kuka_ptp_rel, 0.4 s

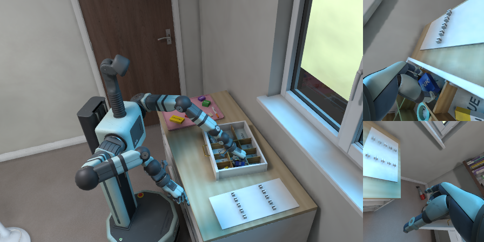R joints 160 64 38 129 72 7 -20, 441 -332 992, 1 0 -100, 97 -25 1, 61, tips 13 -11 103, 12 90 104, 5 37 62, -8 34 55. L joints 109 -14 -3 68 2 -5 14, 670 119 794, 1 1 -100, -100 -2 -1, 29, tips 13 -11 105, 13 -68 105, 6 -37 53, -8 -36 47. Torso joints 671. Base. Camera 742 -1071 2025, -25 76 -60, 96 25 -9

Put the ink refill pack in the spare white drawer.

R: GRIP(61.0)
L: PTP_REL {A1 -3.38, A2 0.11, A3 -0.29, A4 -2.43, A5 0.50, A6 0.86, A7 -0.09}
L: GRIP(14.3)
L: SET_thumb({thumb_x -0.6, thumb_y 5.9, thumb_z 0.7})
L: SET_index({index_x -0.2, index_y -5.2, index_z 0.5})
